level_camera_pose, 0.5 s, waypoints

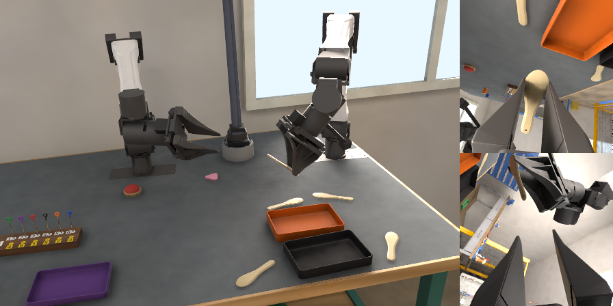R -52 384 898, 98 1 -18, 14 -70 70, 38. L 131 457 895, -63 77 -11, 27 8 -96, 26. Camera 1405, -2 42 91, 100 4 0
R487596474598501482514430570038 L533614474437577489527508404026

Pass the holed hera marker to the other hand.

L544624462486599494518497402016
